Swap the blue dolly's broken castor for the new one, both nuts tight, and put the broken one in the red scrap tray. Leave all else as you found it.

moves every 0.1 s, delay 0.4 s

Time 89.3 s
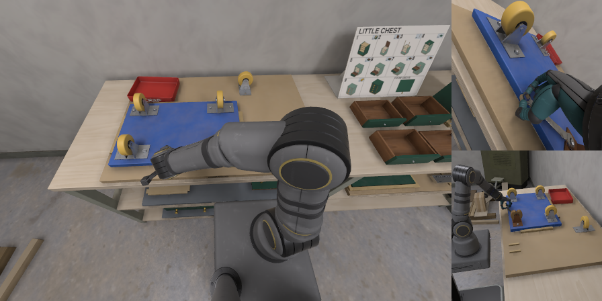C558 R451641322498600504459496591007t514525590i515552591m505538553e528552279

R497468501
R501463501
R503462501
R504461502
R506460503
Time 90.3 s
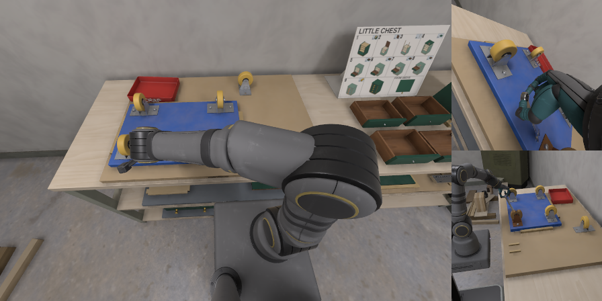C558 R447619322498600504459496591007t514525590i515552591m505538553e531550271

R532480515
R532484515
R530487514
R528490513500497500500
R525492511500494500500
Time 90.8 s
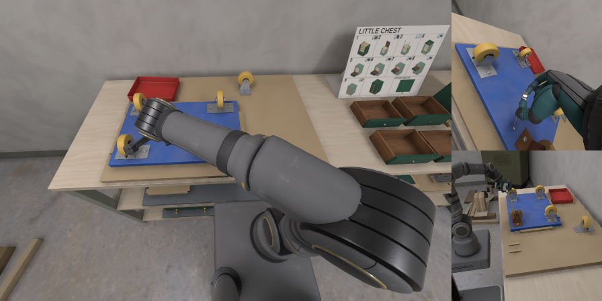C558 R456608326498600504459496591007t514525590i515552591m505538553e534549257

R521493509500488500500
R518494507500482499500
R513495505500475499500
R509497502500470500500
R506499500499467500500
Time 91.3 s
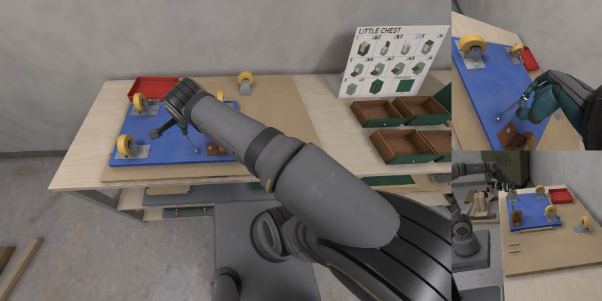C558 R469602332498600504455495589007t514525590i515552591m505538553e538550251

R505499499500466500500
R504499499500465500500
R503499498500465500500
R502499498500465500500
R502499498500466500500
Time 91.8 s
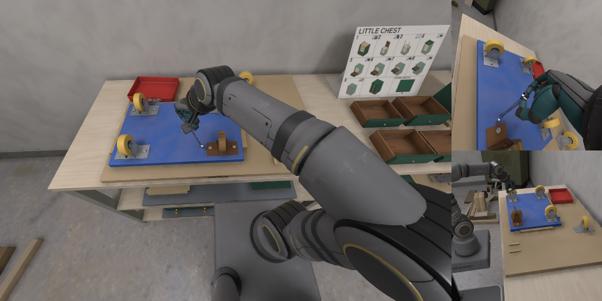C558 R474600333497600502424496565007t514525590i515552591m505538553e543550253

R501499498500466500500
R501500497500466501500t501504498
R500500497499466501500
R501500497499467500500
R500500498500471500500
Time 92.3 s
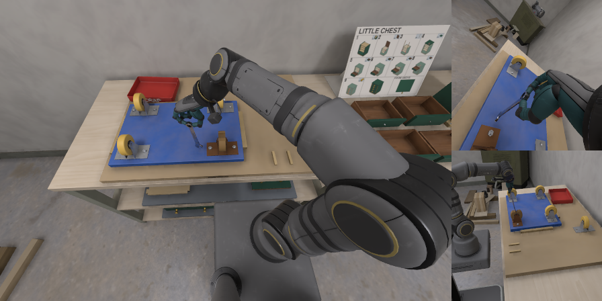C558 R474600332496600501402496519007t514525590i515552591m505538553e542549261

R501500498500478500500
R501499499500487500500
hold
hold
hold
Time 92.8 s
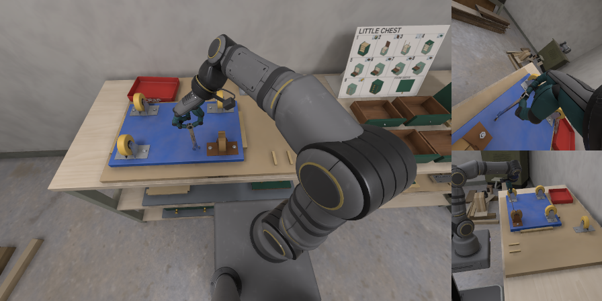C558 R474600330496600499404496471007t515525590i515552591m505538553e536549271

hold
hold
hold
R500502501
R500504500
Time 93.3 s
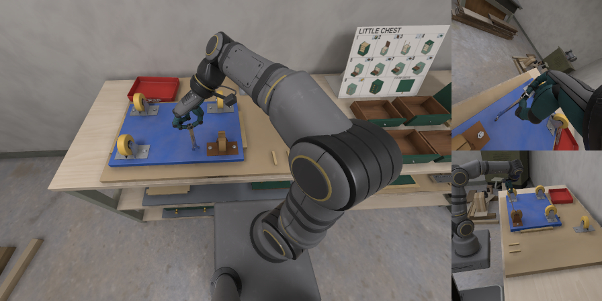C558 R475600330496600498407496464007t515525590i515552591m505538553e534550273

R501506500
R501506500
R501505501
hold
hold
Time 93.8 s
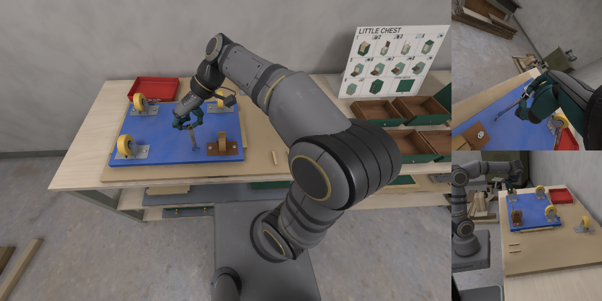C558 R474601330496600498407496464007t515525590i515552591m505538553e534550273

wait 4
R500500503
R499500506
R497499511
R495499515
R493500519
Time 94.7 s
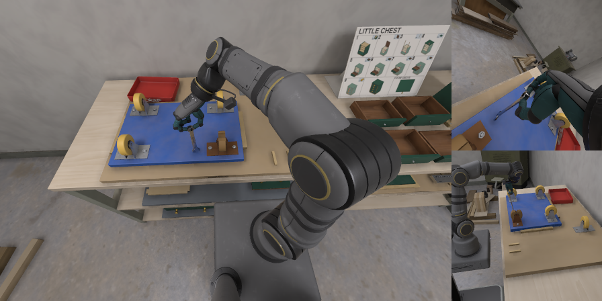C558 R474603330496600498407496464007t515525590i515552591m505538553e534550274

R492501522
R491503525
R490504529
R488508533
R486512537
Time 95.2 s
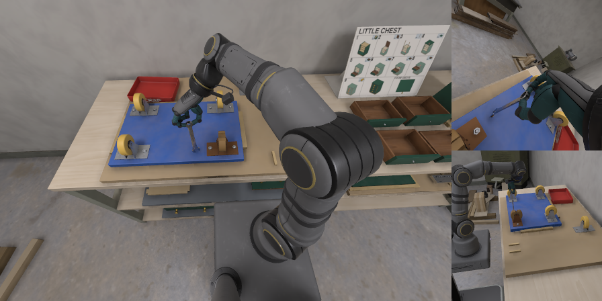C558 R473602334496600498407496464007t515525590i515552591m505538553e532551278

R485517541
R484522542
R484527542
R485531540
R487535536
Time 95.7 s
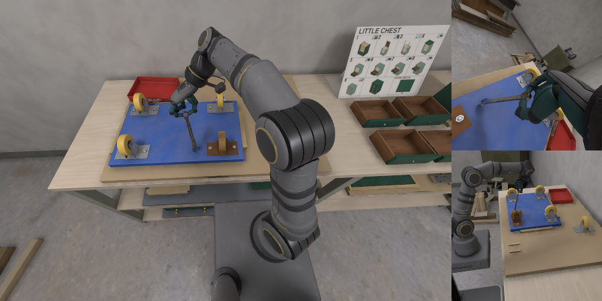C558 R468604345496600498407496464007t515525590i515552591m505538553e525555289

R489537532
R491538526
R493537520
R495534515
R496531511
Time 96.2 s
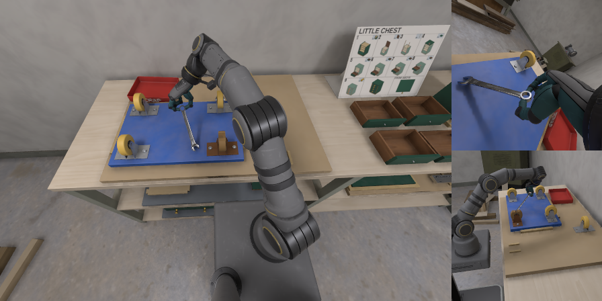C558 R461616364497600498407496464007t515525590i515552591m505538553e517569306

R498526508
R499523505
R500518503
R500514501
R500510501
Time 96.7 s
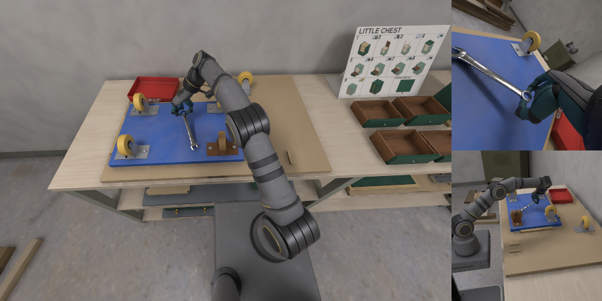C558 R458632373496600498407496464007t515525590i515552591m505538553e514581315

R500507501
R501504500
hold
R501500500
hold
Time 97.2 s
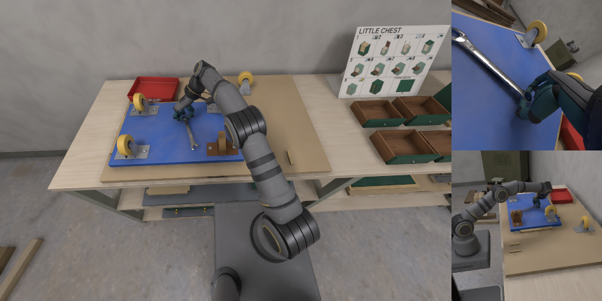C558 R457640374496600498407496464007t515525590i515552591m505538553e513584316

hold
hold
Rt500503499i500497499
Rt500501500i500499500
Rt500499500i500501500
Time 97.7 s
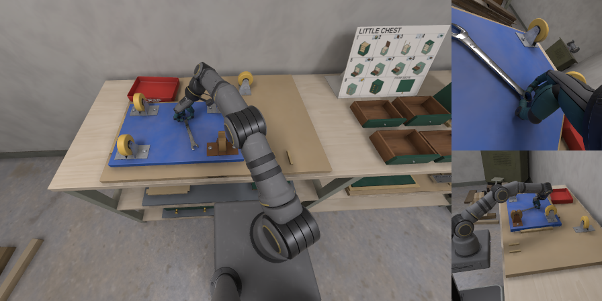C558 R457642374496600498407496464007t515525590i515552591m505538553e513585317

Rt500498500
Rt500498500i500502500
Rt500497500
Ri500502500
Rt500499500i500502500m500499502
Rt499501500m500499505
hold
R501499500m500500505
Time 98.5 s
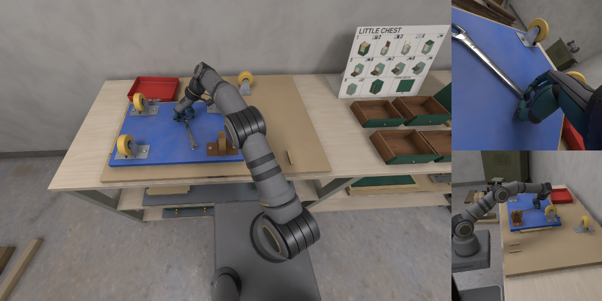C558 R457642374496600498407496464011t515522590i515554592m505538553e513585317

R502497498m500500505
R503494494500499501500
R507494483499499502500
R511495472499498503500m500500501
R515497462498498503500
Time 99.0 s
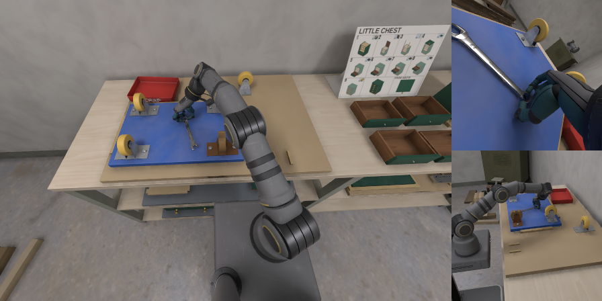C558 R457642374496600498407496464011t514522590i515556592m505537558e513585317

R516498459498498503500
R515500460498498503500
R513502466499498503500e508477479
R509504477
R505505489499499501500
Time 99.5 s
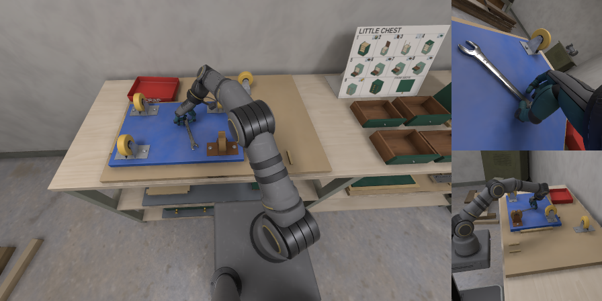C558 R460640366493600497408493462011t514522590i515556592m505537562e516575311

R502504497
hold
hold
Rt500499501
hold
